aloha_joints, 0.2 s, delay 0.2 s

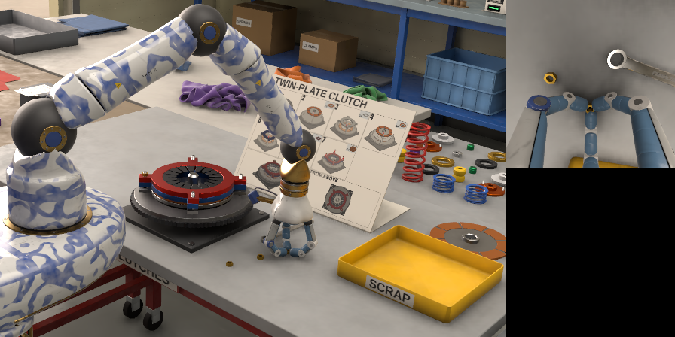R joints 19 56 -8 90 12 36 -20, 524 -207 -1, -1 1 -100, 97 -23 -1, 8, tips 0 -13 131, 10 5 132, -10 7 131. Torso joints 594. Base. Camera -721 -1141 822, 71 60 -37, 66 -75 6
[0.326, 0.971, -0.138, 1.573, 0.209, 0.625, -0.341, 0.06, 0.000, -0.013, 0.131, 0.010, 0.005, 0.132, -0.010, 0.007, 0.131, 0.594, 0.000, 0.000, 0.000]

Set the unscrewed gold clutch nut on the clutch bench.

[0.326, 0.971, -0.138, 1.574, 0.208, 0.625, -0.341, 0.06, 0.000, -0.014, 0.131, 0.011, 0.005, 0.132, -0.011, 0.007, 0.131, 0.594, 0.000, 0.000, 0.000]
